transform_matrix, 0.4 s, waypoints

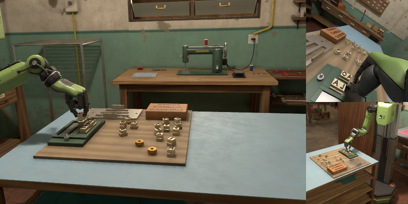R 443 -246 86, 14 2 -99, 94 -32 13, 8, tips 16 29 124, 16 61 125, 7 43 71, -10 41 63. Base. Camera 572 -1284 407, 12 95 -27, 99 -14 -3
matrix: 0.318 0.937 0.144 0.443 0.946 -0.324 0.019 -0.246 0.064 0.130 -0.989 0.086; gripper: 0.008; thumb: 0.016 0.029 0.124; index: 0.016 0.061 0.125; middle: 0.007 0.043 0.071; ring: -0.010 0.041 0.063
base: 0.000 0.000 0.000

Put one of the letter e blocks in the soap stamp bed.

matrix: 0.300 0.942 0.147 0.436 0.952 -0.306 0.019 -0.243 0.063 0.134 -0.989 0.083; gripper: 0.000; thumb: 0.016 0.032 0.123; index: 0.016 0.058 0.125
